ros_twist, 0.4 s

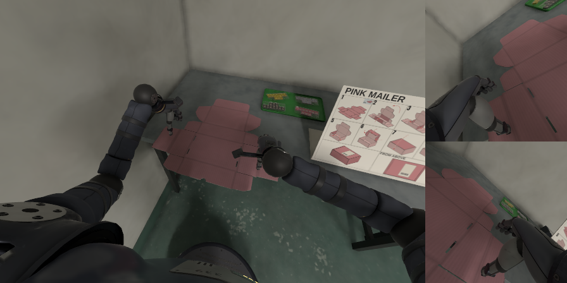R 520 -53 63, 21 -1 -98, 98 7 21, 92, tips 15 -7 124, 21 100 125, 4 100 125, -12 101 122, -28 99 105. L 569 328 67, -13 -10 -99, -99 -7 13, 89, tips 15 5 124, 21 -98 125, 4 -99 125, -12 -99 121, -27 -98 106. Base. Head 16 51. Camera 123 22 585, 60 18 -78, 28 -96 0

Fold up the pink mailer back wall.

right_twist: {linear: {x: -0.099, y: 0.041, z: 0.010}, angular: {x: -0.04, y: -0.68, z: 0.19}}
right_gripper: {position: 0.092}
right_thumb: {thumb_x: 0.000, thumb_y: 0.000, thumb_z: 0.000}
right_index: {index_x: 0.000, index_y: 0.000, index_z: 0.000}
right_middle: {middle_x: 0.000, middle_y: 0.000, middle_z: 0.000}
right_ring: {ring_x: 0.000, ring_y: 0.000, ring_z: 0.000}
right_little: {little_x: 0.000, little_y: 0.000, little_z: 0.000}
left_twist: {linear: {x: 0.013, y: 0.011, z: 0.021}, angular: {x: -0.23, y: 0.17, z: 0.20}}
left_gripper: {position: 0.085}
left_thumb: {thumb_x: 0.000, thumb_y: -0.002, thumb_z: 0.000}
left_index: {index_x: 0.000, index_y: 0.000, index_z: 0.000}
left_middle: {middle_x: 0.000, middle_y: 0.006, middle_z: 0.000}
left_ring: {ring_x: 0.000, ring_y: 0.000, ring_z: 0.000}
left_little: {little_x: -0.002, little_y: 0.003, little_z: 0.000}
cmd_vel: {linear: {x: 0.000, y: 0.000}, angular: {z: 0.000}}
head: {pan: 0.00, tilt: 0.00}
